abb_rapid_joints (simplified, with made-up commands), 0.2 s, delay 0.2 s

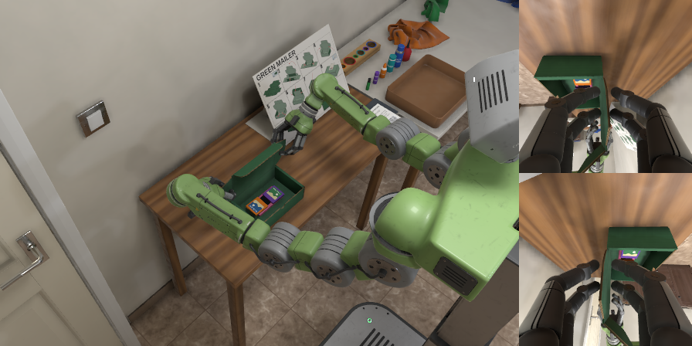R joints 8 22 43 28 75 -109 -150, 646 -115 916, 12 63 -77, -99 7 -10, 16, tips 18 -16 147, 18 16 146, -18 16 146, -18 -16 146. L joints 11 37 8 54 81 -121 -144, 652 147 917, 10 -62 -78, 99 4 10, 14, tips 18 15 145, 18 -15 145, -18 -14 146, -18 15 145. Torso joints 744. Base. Camera -48 728 2182, 42 -45 -79, -72 -69 0
T_ROB_R: MoveAbsJ [8.1,21.8,42.9,27.7,74.8,-109.2,-150.0], v10, fine, tool0;
T_ROB_R: g_MoveTo 16.2;
T_ROB_R: Set_thumb [18.2,-15.8,146.7];
T_ROB_R: Set_index [18.4,16.4,146.2];
T_ROB_R: Set_middle [-18.4,16.0,146.2];
T_ROB_R: Set_ring [-18.4,-16.3,146.4];
T_ROB_L: MoveAbsJ [11.1,37.3,7.8,53.6,81.2,-121.1,-143.6], v10, fine, tool0;
T_ROB_L: g_MoveTo 14.1;
T_ROB_L: Set_thumb [18.4,14.6,145.5];
T_ROB_L: Set_index [18.4,-15.4,145.3];
T_ROB_L: Set_middle [-18.4,-14.0,145.6];
T_ROB_L: Set_ring [-18.4,14.8,145.5];
Set_torso [744.4];
Set_base [0.0,0.0,0.0];

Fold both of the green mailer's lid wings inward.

T_ROB_R: MoveAbsJ [8.1,21.9,42.8,27.7,74.8,-109.1,-150.0], v10, fine, tool0;
T_ROB_R: g_MoveTo 10.1;
T_ROB_R: Set_thumb [18.2,-10.0,146.9];
T_ROB_R: Set_index [18.4,12.1,146.3];
T_ROB_R: Set_middle [-18.4,11.9,146.3];
T_ROB_R: Set_ring [-18.4,-11.2,146.4];
T_ROB_L: g_MoveTo 10.2;
T_ROB_L: Set_thumb [18.4,10.5,146.4];
T_ROB_L: Set_index [18.4,-12.2,146.0];
T_ROB_L: Set_middle [-18.4,-11.4,146.3];
T_ROB_L: Set_ring [-18.4,11.9,146.2];
Set_base [0.2,-0.2,0.0];
